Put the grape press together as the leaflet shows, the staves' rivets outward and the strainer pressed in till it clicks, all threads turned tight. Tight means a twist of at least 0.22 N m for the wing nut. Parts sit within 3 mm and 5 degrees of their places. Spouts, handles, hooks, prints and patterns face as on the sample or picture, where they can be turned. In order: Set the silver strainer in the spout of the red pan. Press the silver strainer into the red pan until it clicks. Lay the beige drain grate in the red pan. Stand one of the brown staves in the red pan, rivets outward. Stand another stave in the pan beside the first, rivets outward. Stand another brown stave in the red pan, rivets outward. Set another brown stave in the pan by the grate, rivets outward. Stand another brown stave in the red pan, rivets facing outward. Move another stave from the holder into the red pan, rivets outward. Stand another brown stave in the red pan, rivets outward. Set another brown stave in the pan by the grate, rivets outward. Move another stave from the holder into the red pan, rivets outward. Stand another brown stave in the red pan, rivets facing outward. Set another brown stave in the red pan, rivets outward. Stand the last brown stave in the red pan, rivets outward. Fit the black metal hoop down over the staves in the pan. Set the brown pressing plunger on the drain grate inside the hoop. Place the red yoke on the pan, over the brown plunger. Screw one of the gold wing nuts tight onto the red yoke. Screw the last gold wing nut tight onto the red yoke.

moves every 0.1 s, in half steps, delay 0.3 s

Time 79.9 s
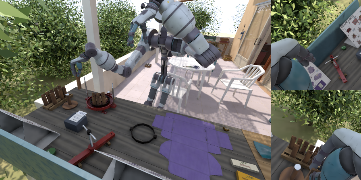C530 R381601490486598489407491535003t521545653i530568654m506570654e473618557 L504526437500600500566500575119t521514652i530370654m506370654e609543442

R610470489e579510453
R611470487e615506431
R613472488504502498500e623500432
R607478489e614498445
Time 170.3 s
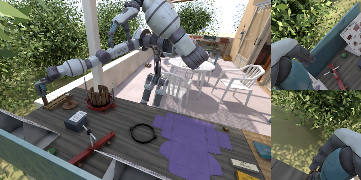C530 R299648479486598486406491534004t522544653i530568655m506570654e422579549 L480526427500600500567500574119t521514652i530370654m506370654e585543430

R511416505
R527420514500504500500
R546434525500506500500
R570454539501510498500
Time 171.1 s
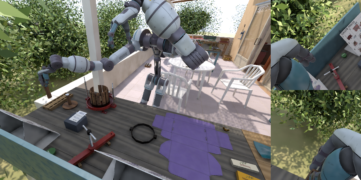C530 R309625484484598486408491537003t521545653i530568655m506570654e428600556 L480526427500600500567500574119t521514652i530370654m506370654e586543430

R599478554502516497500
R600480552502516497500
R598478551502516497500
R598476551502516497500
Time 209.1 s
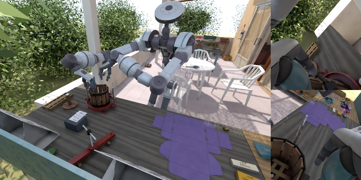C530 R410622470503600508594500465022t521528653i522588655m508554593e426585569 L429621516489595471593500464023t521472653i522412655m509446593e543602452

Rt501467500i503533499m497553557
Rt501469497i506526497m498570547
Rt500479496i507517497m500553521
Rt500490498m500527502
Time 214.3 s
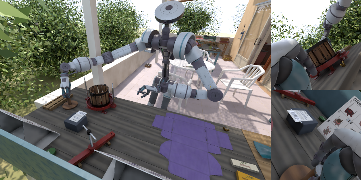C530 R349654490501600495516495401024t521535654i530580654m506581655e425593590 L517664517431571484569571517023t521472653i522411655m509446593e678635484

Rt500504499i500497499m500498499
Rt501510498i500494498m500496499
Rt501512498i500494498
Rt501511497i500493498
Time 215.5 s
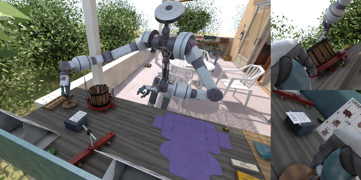C530 R348649491501600495515495401018t522538653i530573654m506580655e424591591 L517664517431571484569571517023t521472653i522411655m509446593e678635484

R513392485t501520494i499489496m501491496e485458504
R518396478e486458500
R528406466t501520494e490466493
R540424457e495478487
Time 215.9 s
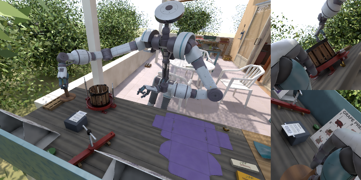C530 R349631490501600495515495401018t522538653i530573654m505580655e421585594 L517664517431571484569571517023t521472653i522411655m509446593e678635484

R554444447e497488486
R566460446e500498493
R581468461e501506513
R592462483e501506534
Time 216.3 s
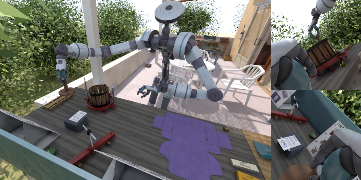C530 R356610482501600495515495401017t521538653i530572654m506580655e419578593 L517664517431571484569571517023t521472653i522411655m509446593e678635484

R598458507e500504553
R600460521e500502560
R599464532
R598460538499502497500
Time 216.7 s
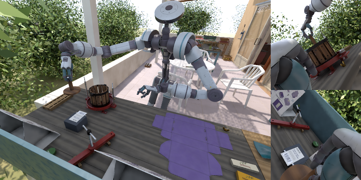C530 R374603475500600495515495401017t521538653i530572654m506580654e419578595 L517664517431571484569571517023t521472653i522411655m509446593e678635484

R594462543
R593462545
R590466545
R587468543e503484556
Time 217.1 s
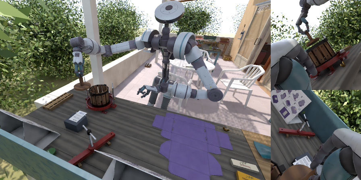C530 R394595482500600495514495401017t521538653i530572654m506580654e419578609 L517664517431571484569571517023t521472653i522411655m509446593e678635484

R574488537
R557510530
R535538519
R518556510
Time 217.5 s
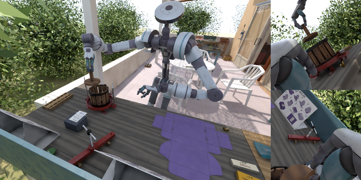C530 R413588490500600495514495401017t521538653i530572654m506580654e420576621 L517664517431571484569571517023t521472653i522411655m509446593e678635484

R507560505
R503546502
R502524501
hold
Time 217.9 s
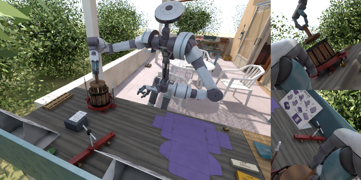C530 R420597494501600495514495401017t521538653i530572654m506580654e421577628 L517664517431571484569571517023t521472653i522411655m509446593e678635484

hold
hold
hold
R505516496501500503500
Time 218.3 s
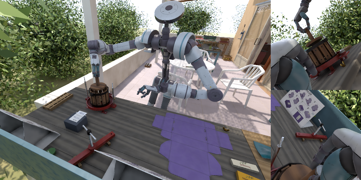C530 R420602494501600495514495401017t521538653i530572654m506580654e422579630 L517664517431571484569571517023t521472653i522411655m509446593e678635484

R511534495
R509556497501500503500
R503568499
R499578502e510518514
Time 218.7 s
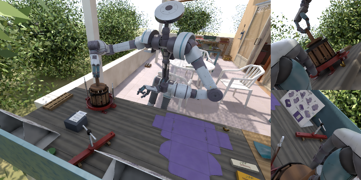C530 R420603494500600495514495401017t521538653i530572654m506580654e422580630 L517664517431571484569571517023t521472653i522411655m509446593e678635484

R499580502e511518512 L500500500
R500576500e510520510
R503574499
R503556499
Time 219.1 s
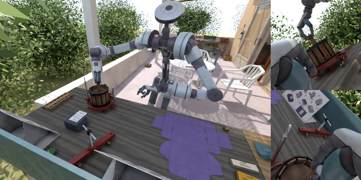C530 R421619493499600496514496401017t521538653i530572654m506580654e424584631 L517664517431571484569571517023t521472653i522411655m509446593e678635484

R500530500
R499512502
hold
hold
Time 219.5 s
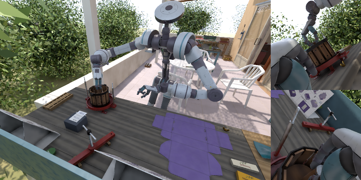C530 R421632493499600496514496401017t521538653i530572654m506580654e426588633 L517664517431571484569571517023t521472653i522411655m509446593e678635484

hold
Rt502520494i499491497m500490496
Lt500505501i500494501m500500504
Lt500517503i500481502m499494526
Lt500530502i503469501m497467552
Lt501533498i506467497m497437554
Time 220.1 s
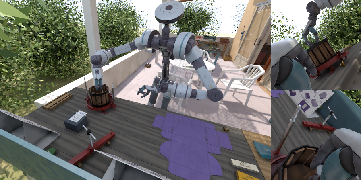C530 R421633493499600495514496401017t521538653i530572654m506580654e426589633 L517664517431571484569571517023t521472653i522411655m509446593e678635484

Lt501526496i507477496m496433534
Li505489497m501454510
Lm501478500
hold
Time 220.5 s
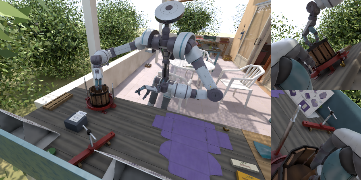C530 R421633494499600496514496401017t521538653i530572654m505580654e426589633 L517664517431571484569571517080t521499655i524381656m505418644e678635484

Li501497499
hold
R500502500t502518495i500492497m501491496 Lt500495501i501500500m500501500
Rt501508498i500496499m501496498 L494494488t500491501i500503500m500505500
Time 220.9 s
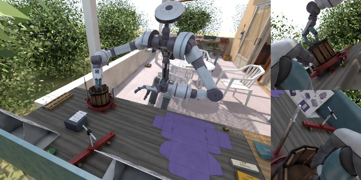C530 R421633494499600496514496401017t521538653i530572654m505580654e426589633 L517664517431571484569571517119t522514652i530373654m506370654e678635484

R500500500t500499500i500501500m500500501 L487486474498500499500t500489501i500506500m500508500
Rm500501500 L475474451497504498500t499489500i500507499m500510500
Rt500499500 L466466433496506495500t499489500i500506498m500511500
Rt500499500i500501500m500501499 L458460417495510489500t499489500i500506499m500511500e461470415
Rt500498500i500502500m500501500 L453460409493514485500t500489500i500507500m500511500e460466414
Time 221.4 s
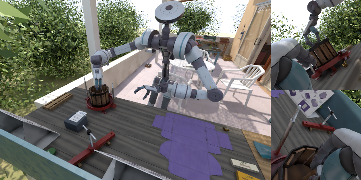C530 R421633494499600495514496401020t521537653i530573654m505581655e426589633 L515662514432571483569570516106t522504653i530380656m506376654e677635482

R498498499t500494500i500508500m500505500 L451462405491516484500t500488500i500509500m500511500e457460414
R500496500t500490500i500515500m500508500 L449466404490518483500t500488500i500511500m500511500e453454414
R500484500t500489500i500516500m500510500 L449470404488520482500t500496500i500511500m500512500e448446410
R500470500 L449476404488520482500t500498500i500506500m500505500e445442414
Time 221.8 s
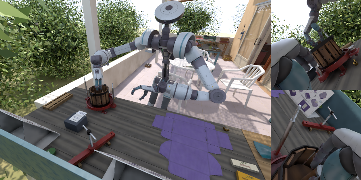C530 R421633493499600496514496401023t521535653i530575654m505582655e426589633 L506654496436576485576565507082t521491653i530388655m506389654e670629466

R500444500t500497500m501503500 L449482402488520482500t500498500i500505500m500505500e445442421
R501420503 L449486402487520484500i500504500m500503500e442442429
R506406512496492499500 L451492403485520483500t500501500i500501500m500501500e442442436
R516404523492484497500 L451498403484520484500t501495500i500504500m500502500e441446442
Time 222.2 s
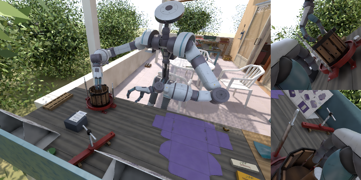C530 R421629493499600496514496401047t521524653i530592654m505593655e426588633 L496649476444582486583555490063t521484653i530400655m506401654e659619448

R526408540491478496500 L449502404486520485500t500499500i500502500m500501500e439452451
R538422558491474496500 L449508404486520485500t500495500i500503500e438464460
R546434571489472495500 L447504405483520486500t500501500i501500500e432458461
R554452581488470492500 L450510407483520486500i500499500e429448458
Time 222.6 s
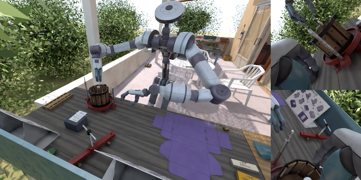C530 R423609496500600492521492403048t521524653i530592654m506593655e424581634 L486648455452586484586543472057t521481653i530403655m506403654e647607434

R556462585488470492500 L449508404482520487500i500499500
R557464586488472492500 L449510404482518487500
R557464586490472490500 L449510404481518489500
R557464586491470489500 L451512405481520489500
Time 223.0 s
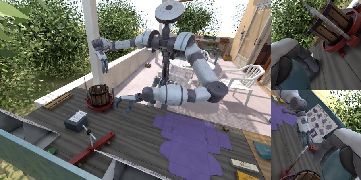C530 R432598509504599485538485409048t521524653i530592654m506593655e427573648 L476650437457588481585532458056t521480653i530404655m506404654e633597425

R555468579492474490500 L451512405481520489500
R550470571494478491500 L451510405480520491500
R540476559497486493500 L451512405478518492500e416494502
R528484544 L451514405480516494500e412492505
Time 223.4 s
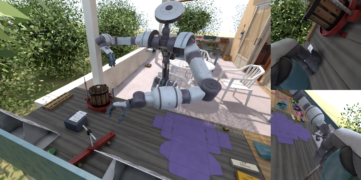C530 R446589529514597478556474422048t521524653i530592654m506593655e434559666 L465653414462589474579517441057t521481653i530404655m506404654e617591421

R517492524499498497500 L452510408485512494500
R506498509 L456512416489508495500
L465510432492504497500
L474508450
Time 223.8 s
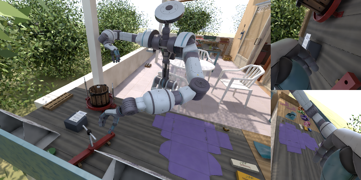C530 R454584540518596478562471427048t521524653i530592654m506593655e441542678 L455655393462587467571504429057t521481653i530404655m506404654e599591421

L486504471
hold
hold
L503500499497500501500
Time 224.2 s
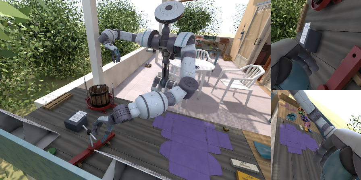C530 R454584540519596477562470427048t521524653i530592654m506593655e442540679 L448657380463586466568501427057t521481653i530404655m506404654e584591424

hold
hold
L492506497
L486514493
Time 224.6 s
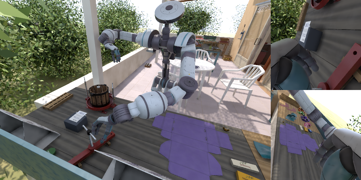C530 R455584540519596477562470427048t521524653i530592654m506593655e442540679 L448657380463586465569500427057t521481653i530404655m506404654e583591425

L481528489
L479538485
L480544484
L481542482
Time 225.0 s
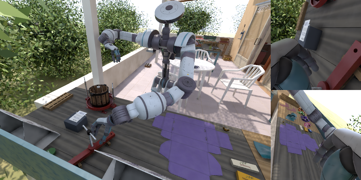C530 R454584540519596477562470427048t521524653i530592654m506593655e442540679 L446659378462586465568500427057t521481653i530404655m506404654e580591425

L483542483
L483544483t500499500i500501500
L483538486t500496500i500504500m500504500
L485530490t500495500i500505500m500505500
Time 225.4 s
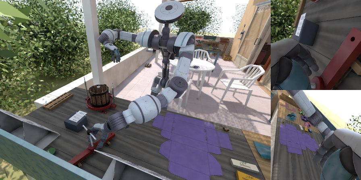C530 R454584540519596478562471427048t521524653i530592654m506593655e442540679 L442667375462586465568500427057t521481653i530404655m506404654e570594430

L492516494i500505500
Lt500496500i500505500m500505500
Lt500496500i500505500m500504500
Li500505500m500504500
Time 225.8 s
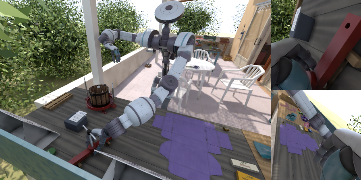C530 R454584540519596478562471427048t521524653i530592654m506593655e442540679 L439675372462586465568500427049t521477653i530408655m506408654e557594437

Lt500496500i500505500m500504500
Lt500496500i500505500m500504500
Lt500496500i500500499m500504500
Lt500496500i500499500m500504500
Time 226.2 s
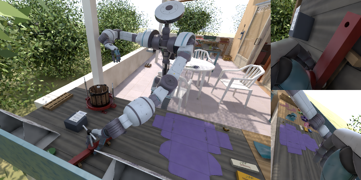C530 R455584540519596477562470427048t521524653i530592654m506593655e442540679 L439675372462586464568500427040t522473653i530413655m506413654e555594438

Lt500496500m500504500
L501500498t500496500i500499500m499500500
Lt500499500i500501500m500501500
Lt501486496i500510498m500506498
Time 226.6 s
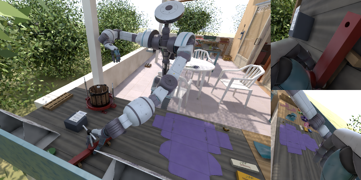C530 R454584540519596477562470427048t521524653i530592654m506593655e442540679 L438675372463586464568500427034t522469653i530414654m506416654e555594438

Lt502473491i500519495m501511496
Lt503465487i499523493m500514495
hold
L500486500i499523493m500514495
L500466500e529490476
L497434501m501514495e544478465
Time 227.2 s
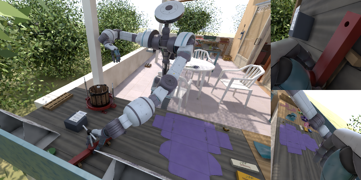C530 R454584540519596477562470427048t521524653i530592654m506593655e442540679 L439675372462586464568500427028t522465652i530416654m506417654e555594438

L498402503e547466460
L501386520500506500500e545462463
L501386537500512500500e541464465
L496398558502520501500e535470471
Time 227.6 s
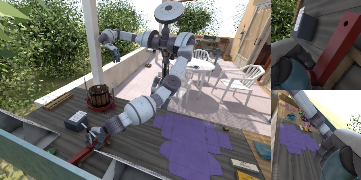C530 R454584539519596477562470427048t521524653i530592654m506593655e442540679 L438667371463586464569499427028t523465653i529416654m505418654e560592434

L493418573502526501500e522476479
L487432589502530501500e512482486
L487438596502532501500e506486492
L487446603502532501500e497490493
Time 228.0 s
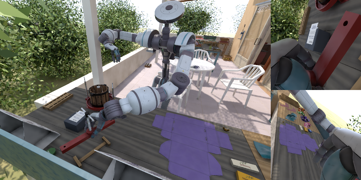C530 R454584540519596477562470427048t521524653i530592654m506593655e442540679 L438648378460586467563499422028t523465653i529416654m506418655e569585427

L489448604500532500500e492490497
L487446603500532500500t501466487e486486500
L486446602502532501500e481486504
L486450605503532499500e475488505
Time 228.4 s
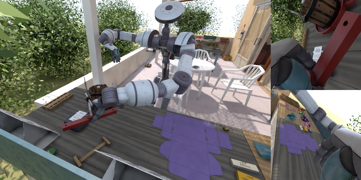C530 R454584540519596478562470427048t521524653i530592654m506593655e442540679 L435635400453585477542499409028t523465653i529416654m506418655e572582425

L486450605503532499500e471486507
L486446602503532499500e467484509
L486444602502532501500e463482511
L484448603502532501500t500467487i500523492e458482515
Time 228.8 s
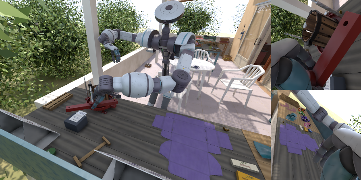C530 R454584540519596478562470427048t521524653i530592654m506593655e442540679 L432625422450586489520499402028t523465653i529416654m506418655e569580425

L486448602500532500500e454482517
L487446600500532500500e450480519
L487448600501532498500e449480521
L486448602503532499500e447478524
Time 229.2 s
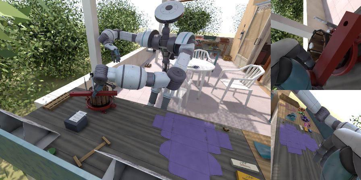C530 R454584540519596478562470427048t521524653i530592654m506593655e442540679 L428616443448585500498499400028t523465653i530416654m506418655e562577427

L486446602502530501500e445478527
L487446600500528500500e445476530
L488448599500528500500e444474535
L489456590500522500500e452480530
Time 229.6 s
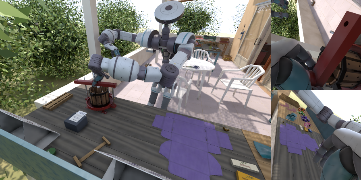C530 R454584540519596478562470427048t521524653i530592654m506593655e442540679 L425606465450586513475500403028t522465653i530416654m506418655e552573432

L488462577500514500500e463484525
L495488557e476498517
L498512538502504501500e489510512
L500530517502502501500e498518506
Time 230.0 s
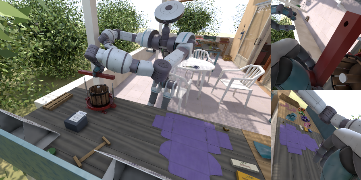C530 R454584540519596478562470427048t521524653i530592654m506593655e442540679 L422597485453586521458499409028t522465652i530416654m506418655e541568438

L501538506e501522503
L503526499e503514499
L503506499e503504499
Le501496498
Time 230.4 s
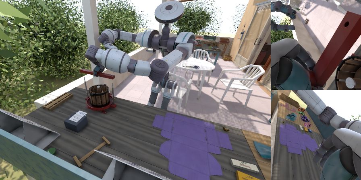C530 R454584540519596477562470427048t521524653i530592654m506593655e442540679 L421600492453586522456499410028t522465652i530416654m506417655e538570441

hold
hold
hold
hold
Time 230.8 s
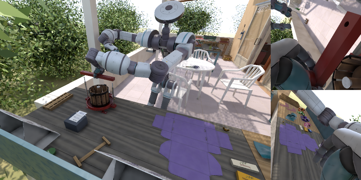C530 R454584540519596477562470427048t521524653i530592654m506593655e442540679 L421604492453586522456499410028t522465652i530416654m506418655e538572441

L504492498
L503490499
hold
hold
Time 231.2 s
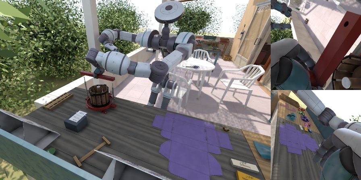C530 R454584540519596477562470427048t521524653i530592654m506593655e442540679 L421604492453586522456499410028t522465652i530416654m506418655e538572441

hold
L506508499501500498500t500467488m501515494
L506522499502498497500
L506524499
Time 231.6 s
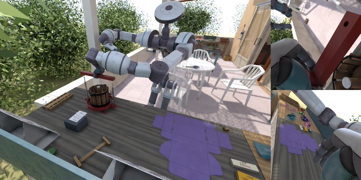C530 R454584540519596477562470427048t521524653i530592654m506593655e442540679 L421604492453585522456499410028t522465652i530416654m506418655e538572441

L503510499
hold
L503494502
L503494502
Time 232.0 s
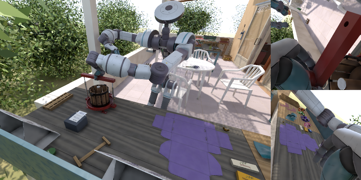C530 R454584540519596478562470427048t521524653i530592654m506593655e442540679 L421609492454586523457501410028t522465653i530417654m506418655e539575442

hold
hold
hold
L503494499502500501500
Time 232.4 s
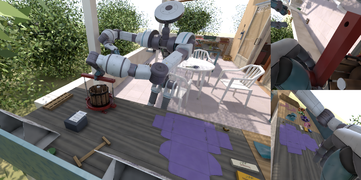C530 R454584540519596477562470427048t521524653i530592654m506593655e442540679 L421609492454586523457501410028t522465653i530417654m506418655e539575442

L501498498
L501500498501500503500
hold
L502498501
L503502502
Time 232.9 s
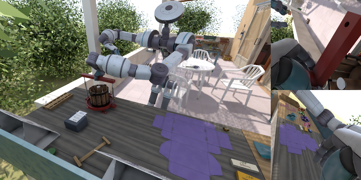C530 R454584540519596477562470427048t521524653i530592654m506593655e442540679 L421609492454586523457501410028t522465653i530417654m506418655e539575442

L504506501e503500499
L503506499e502500497
L503504499e501500498
L504506501e503504499
